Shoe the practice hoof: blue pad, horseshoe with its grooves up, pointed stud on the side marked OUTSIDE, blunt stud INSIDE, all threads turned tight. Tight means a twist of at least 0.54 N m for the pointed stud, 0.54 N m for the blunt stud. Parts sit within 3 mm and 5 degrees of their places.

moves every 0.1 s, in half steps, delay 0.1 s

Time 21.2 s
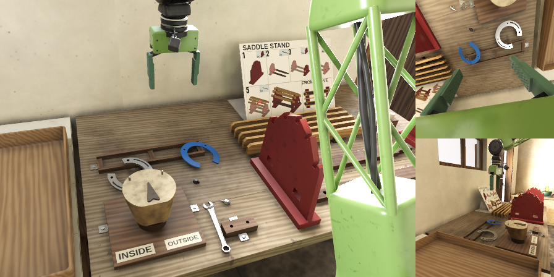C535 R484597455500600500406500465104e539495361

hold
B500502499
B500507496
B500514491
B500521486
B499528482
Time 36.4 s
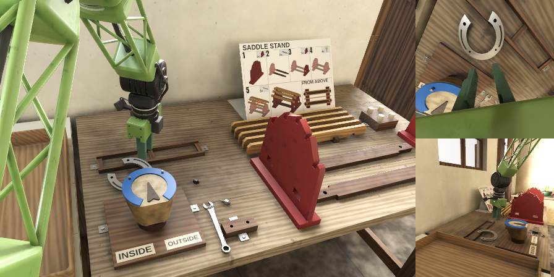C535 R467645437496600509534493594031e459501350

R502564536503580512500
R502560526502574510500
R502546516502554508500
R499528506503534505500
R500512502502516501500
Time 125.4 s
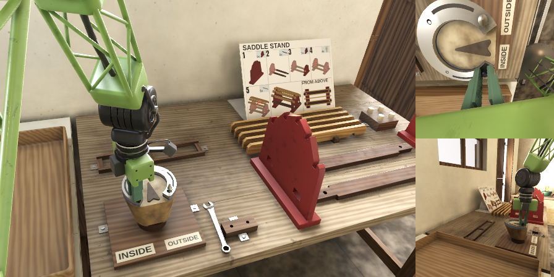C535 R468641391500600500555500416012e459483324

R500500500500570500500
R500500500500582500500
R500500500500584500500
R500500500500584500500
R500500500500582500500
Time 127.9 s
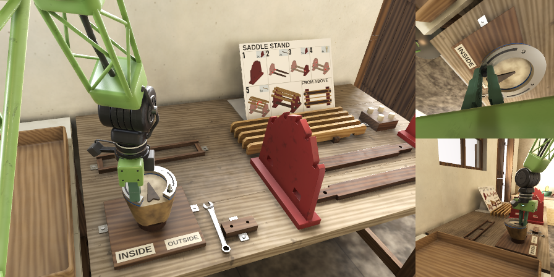C535 R468641390500600500497500600012e459484324

R500500500500584500500
R500500500500584500500
R500500500500584500500
R500500500500582500500
R500500500500582500500
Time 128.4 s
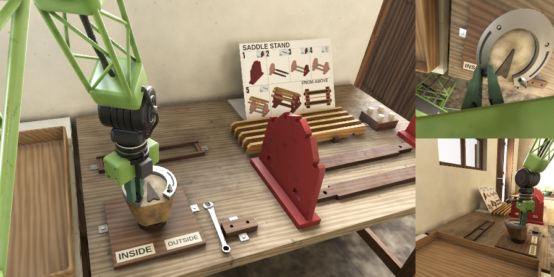C535 R468641390500600500568500574012e459484324

R500500500500584500500
R500500500500584500500
R500500500500568500500
R500500500500536500500
hold
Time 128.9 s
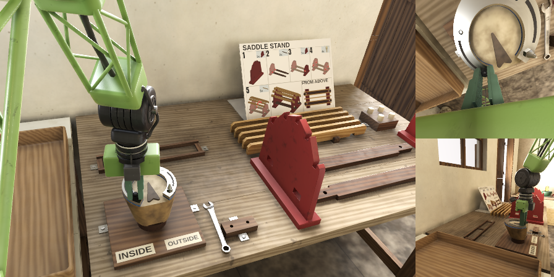C535 R468641390500600500600500510012e459484324

hold
R500500500500464500510
R500500500500430500508
R500500500500418500500
R500500500500416500500
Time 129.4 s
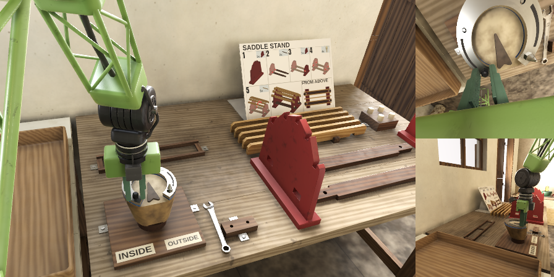C535 R468641391500600500596500530021e459484324

R500500500500416500500
R500500500500416500500
R500500500500418500500
R500500500500418500500
R500500500500416500500
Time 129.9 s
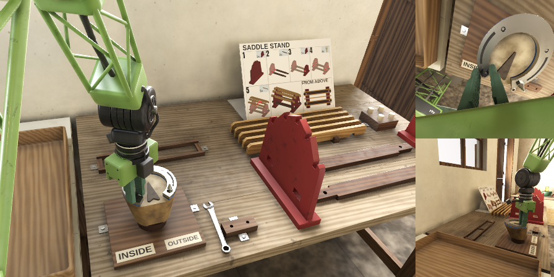C535 R468641390500600500548500588020e459484324

R500500500500416500500
R500500500500416500500
R500500500500416500500
R500500500500418500500
R500500500500418500500
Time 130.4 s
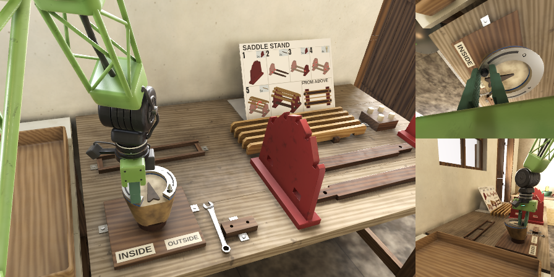C535 R468641390500600500472500596020e459484324

R500500500500416500500
R500500500500416500500
R500500500500416500500
R500500500500416500500
R500500500500418500500
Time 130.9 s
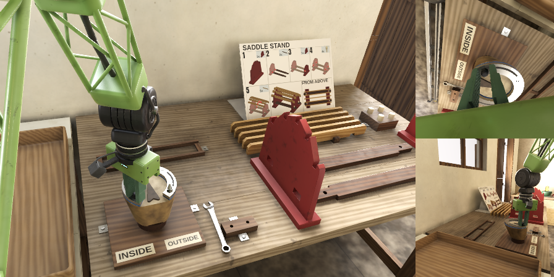C535 R468641390500600500413500549020e459484324

R500500500500418500500
R500500500500416498500
R500500500500416498500
R498500500500416500500
R500500500500416500500
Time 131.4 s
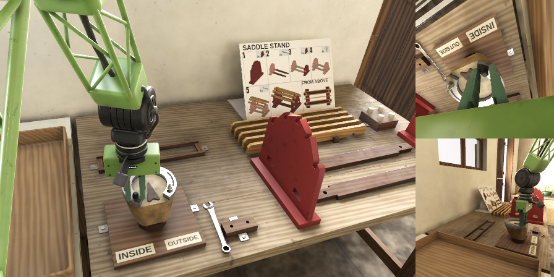C535 R468641390500600500403500475020e459484324

R500500500500418500500
R500500500500418500500
R500500500500416500500
R500500500500416500500
R500500500500416500500
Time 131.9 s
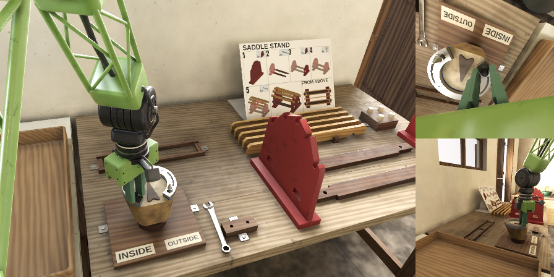C535 R468641391500600500449500414020e459484324

R500500500500418500500
R500500500500418500500
R500500500500416500500
R500500500500416500500
R500500500502426500500
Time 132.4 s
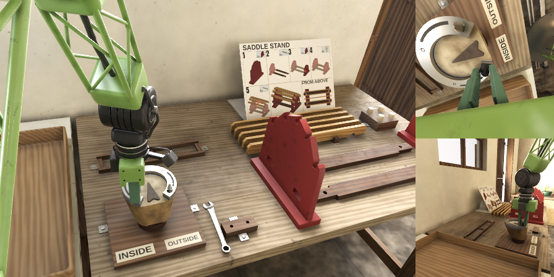C535 R468641391500600500523500403020e459484324

R500500500502458500500
hold
R500500500
hold
R500500500500500500480
hold
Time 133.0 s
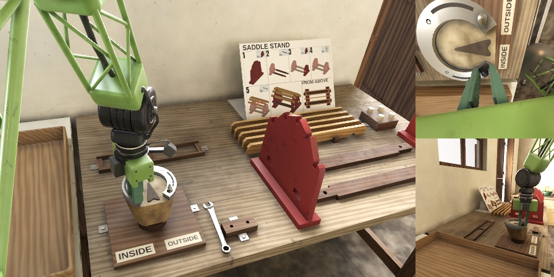C535 R468641390500600501554501416020e459483324

hold
hold
hold
hold
R500500500500510500500
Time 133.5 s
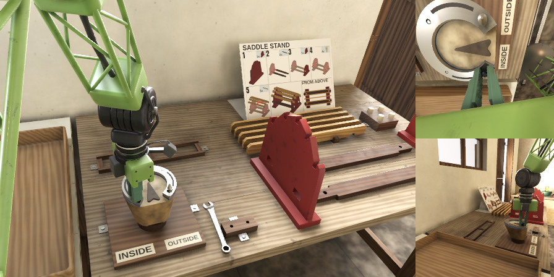C535 R468641390500600501554501416012e459484324

R500500500500540500500
R500500500500570500500
R500500500500582500500
R500500500500584500500
R500500500500584500500
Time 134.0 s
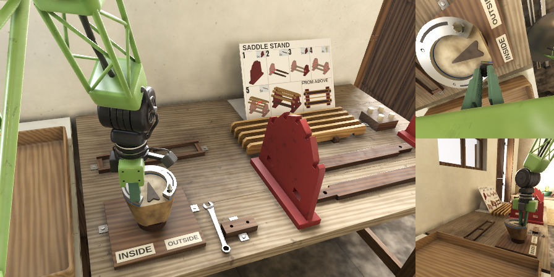C535 R468641391500600501507501400012e459484324

R500500500500582502500
R500500500500582502500
R500500500500584500500
R500500500500584500500
R500500500500584502500
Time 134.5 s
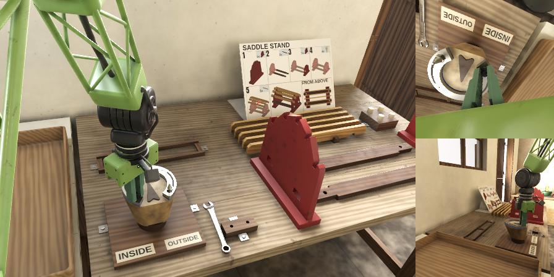C535 R468641391500600501435501424012e458484324

R500500500500584502500
R500500500500582500500
R500500500500582500500
R500500500500584502500
R500500500500584502500
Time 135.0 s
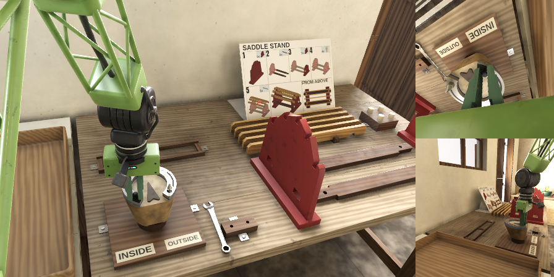C535 R468641390500600501400500491012e459484324

R500500500500584500500
R500500500500584500500
R500500500500584502500
R500500500500582502500
R500500500500582500500
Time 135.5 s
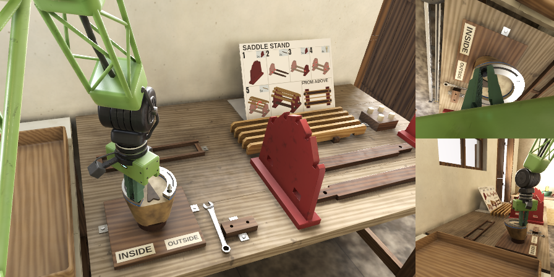C535 R468641390500600501423500563012e459484324

R500500500500584500500
R500500500500584500500
R500500500500584500500
R500500500500582502500
R500500500500582502500
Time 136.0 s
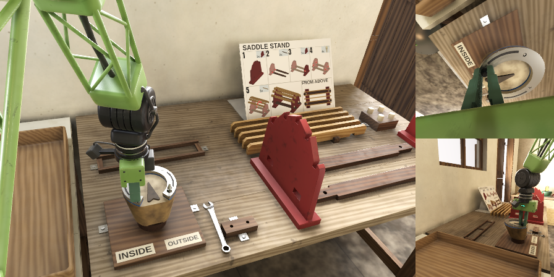C535 R468641390500600500489500599012e459484324

R500500500500584500500
R500500500500584500500
R500500500500584500500
R500500500500584500500
R500500500500582500500
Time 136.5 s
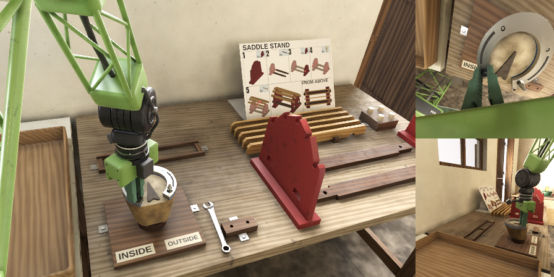C535 R468641390500600500562500579012e459484324

R500500500500582500500
R500500500500584500500
R500500500500584500500
R500500500500568500500
R500500500500536500500
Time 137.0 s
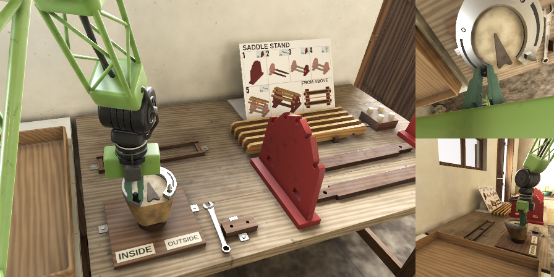C535 R468641390500600500599500515012e459484324

hold
hold
R500500500500466500510
R500500500500432500508
R500500500500418500500
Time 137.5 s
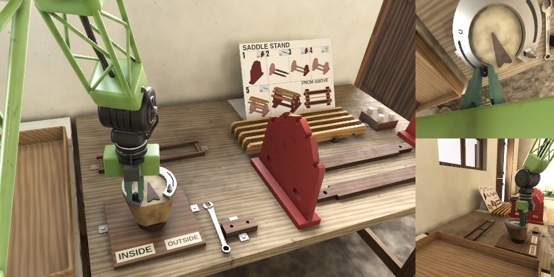C535 R468641390500600500598500522019e459484324

R500500500500418500500
R500500500500418500500
R500500500500418500500
R500500500500418500500
R500500500500418500500
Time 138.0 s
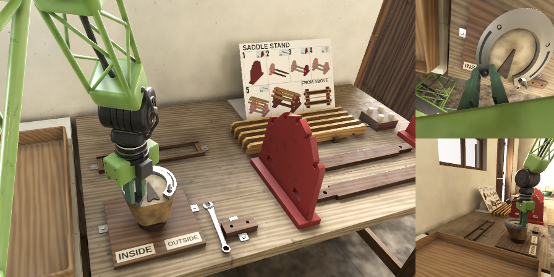C535 R468641390500600500556500583020e459484324

R500500500500418500500
R500500500500418500500
R500500500500418500500
R500500500500418500500
R500500500500418500500
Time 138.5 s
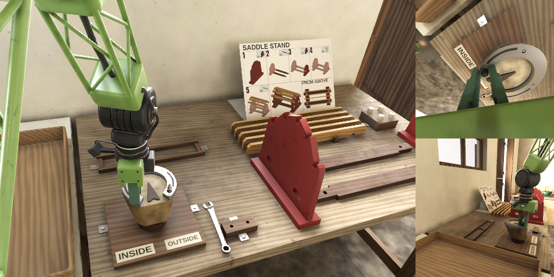C535 R468641390500600500483500599020e459484324

R500500500500418500500
R500500500500418500500
R500500500500418500500
R500500500500418500500
R500500500500418500500
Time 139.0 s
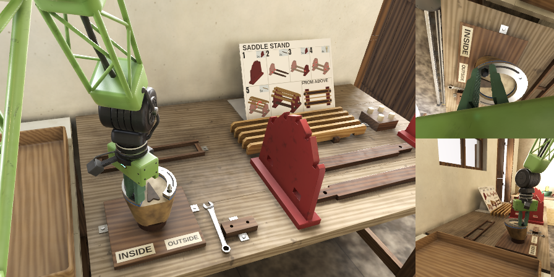C535 R468641390500600500420500559020e459484324

R500500500500418498500
R500500500500418498500
R500500500500418500500
R500500500500418500500
R500500500500418500500
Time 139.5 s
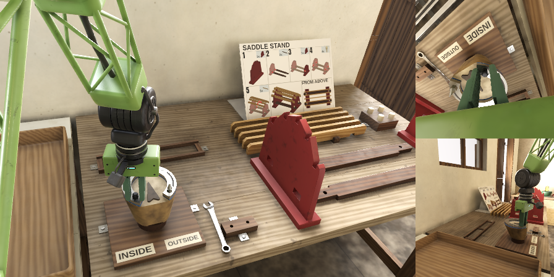C535 R468641390500600500401500487020e459484324

R500500500500418500500
R500500500500418500500
R500500500500418500500
R500500500500418500500
R500500500500436500500
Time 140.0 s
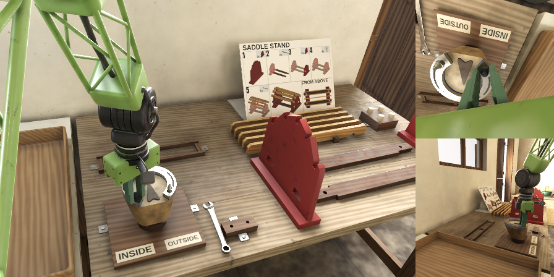C535 R468641390500600500437500422020e459484324

R500500500500468500500
R500500500
hold
hold
R500500500500502500480
hold
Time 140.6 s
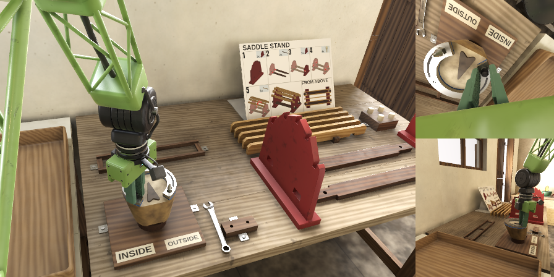C535 R468641390500600500455500411020e459484324

hold
hold
R500500500500518500500
R500500500500550500500
R500500500500574500500
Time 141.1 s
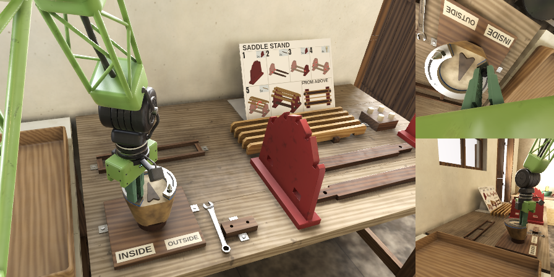C535 R468641390500600500446500416012e459484324

R500500500500582500500
R500500500500584500500
R500500500500584500500
R500500500500584500500
R500500500500584500500
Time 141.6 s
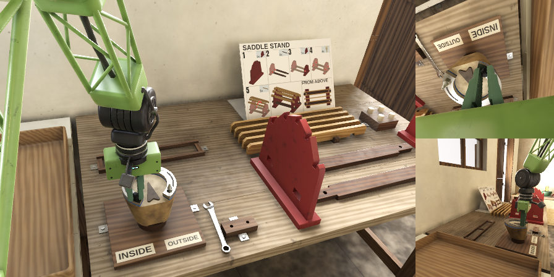C535 R468641390500600500403500477012e459484324

R500500500500584500500
R500500500500584500500
R500500500500582500500
R500500500500582500500
R500500500500584500500
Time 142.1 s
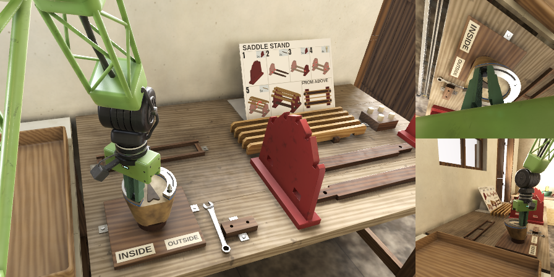C535 R468641390500600500414500551012e459484324

R500500500500584502500
R500500500500584502500
R500500500500584500500
R500500500500584500500
R500500500500582500500
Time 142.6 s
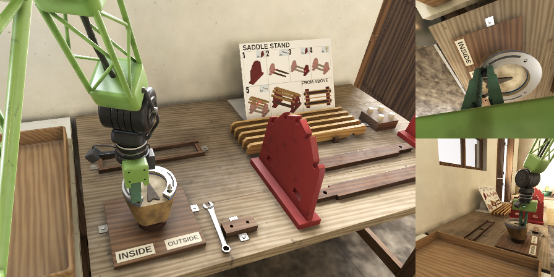C535 R468642390500600500475500597012e459484324

R500500500500582500500
R500500500500584500500
R500500500500584500500
R500500500500584500500
R500500500500584500500
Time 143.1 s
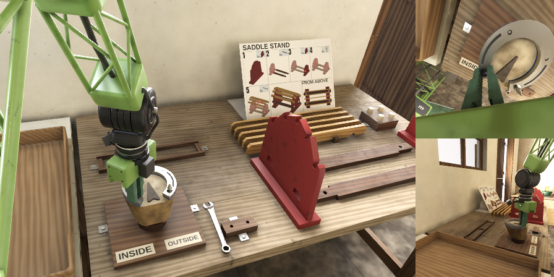C535 R468642390500600500550500587012e459484324

R500500500500578500500
R500500500500558500500
R500500500500540500500
R500500500500528500500
R500500500500524500500
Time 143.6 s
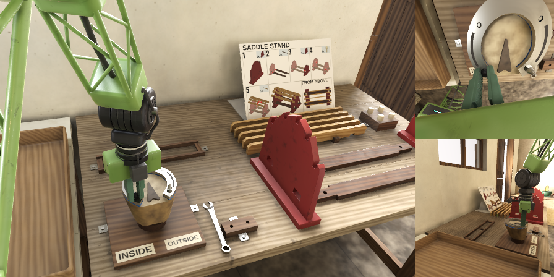C535 R468642390500600500588500548012e459484324

R500500500500520500500
R500500500500516500500
hold
hold
R502500500500502500512
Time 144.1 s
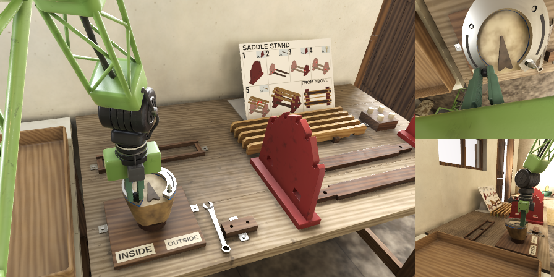C535 R468642390500600500593500536012e459484324

hold
R500500500
hold
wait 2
R500488500
R502468501
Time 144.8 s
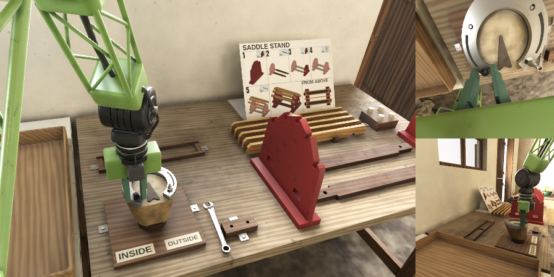C535 R468641390500600500593500536024e459484324

R520440506
R544426512500502500500
R579444521
R605476529500504500500
R617514534500504500500
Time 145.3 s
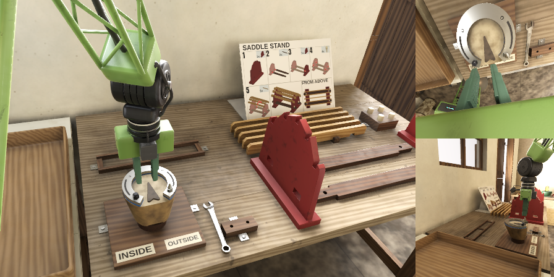C535 R477627393500600500594500535024e462480316

R614540531
R605562529500504500500
R595578527
R579594522501504498500
R566604517
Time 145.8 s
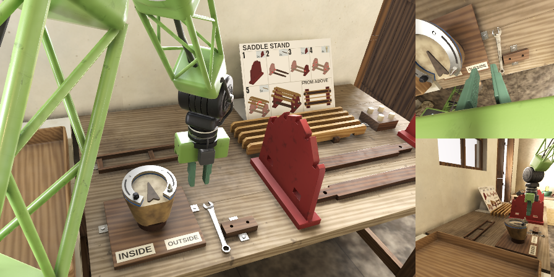C535 R506639401499600500595501531024e480490329

R544604512500502498500
R527594508500504500500
R511568504
R504540501
R500516500
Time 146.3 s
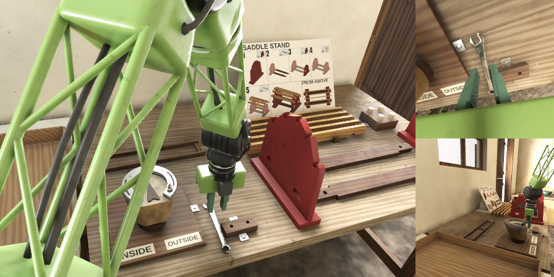C535 R517663405499600500596501529024e492504345

hold
hold
hold
hold
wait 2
R499508496
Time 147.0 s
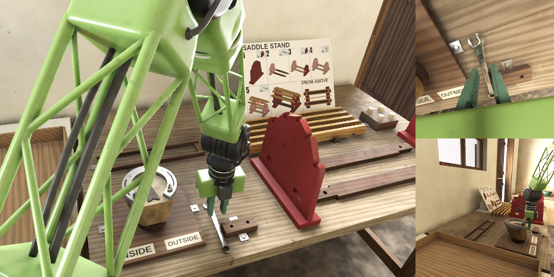C535 R517665405500600500596500529024e492506346

R498516492
R499526488500500498500
R501532485
R500528490
R501518494
